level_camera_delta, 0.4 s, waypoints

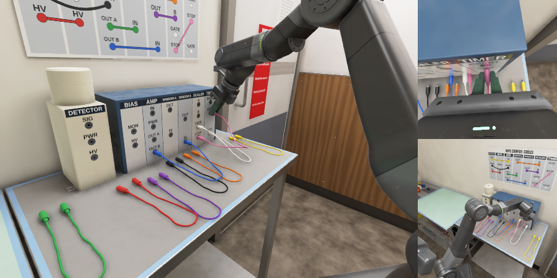R 28 207 845, -39 86 34, 67 0 75, 13. Base. Camera 345, 1 36 93, 100 -3 0

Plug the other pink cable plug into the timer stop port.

R492500506501500501487 B500500500
